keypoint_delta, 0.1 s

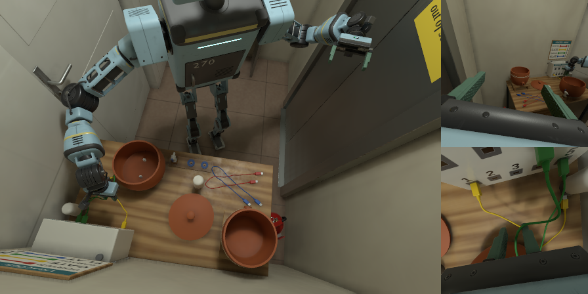R -392 974 145, -2 98 -20, -99 1 13, 28. L 526 619 601, -40 7 -91, -89 19 41, 110. Base. Camera 1103, 7 93 37, 100 -7 0

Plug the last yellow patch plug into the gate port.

R497477500502502512502501513 L500500500
